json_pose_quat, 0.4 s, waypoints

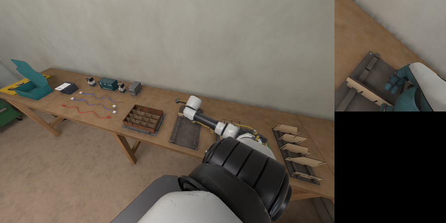R 374 -574 74, 0 0 -100, 51 -86 0, 26, tips 15 26 125, 24 67 126, 6 67 125, -10 40 66, -21 39 60. Base. Head -42 46. Camera 50 -59 704, 52 -46 -73, -66 -75 0
{"arm": {"position": [0.374, -0.574, 0.074], "rotation": [0.002, -0.964, -0.265, 0.000], "gripper": 0.026, "thumb": [0.015, 0.026, 0.125], "index": [0.024, 0.067, 0.126], "middle": [0.006, 0.067, 0.125], "ring": [-0.010, 0.040, 0.066], "little": [-0.021, 0.039, 0.060]}, "base": [0.000, 0.000, 0.000], "head": [-0.725, 0.808]}

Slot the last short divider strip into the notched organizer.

{"arm": {"position": [0.374, -0.574, 0.066], "rotation": [-0.004, -0.964, -0.265, 0.001], "gripper": 0.014, "thumb": [0.015, 0.032, 0.125], "index": [0.024, 0.061, 0.126], "middle": [0.006, 0.062, 0.125], "ring": [-0.010, 0.040, 0.065]}, "head": [-0.724, 0.808]}
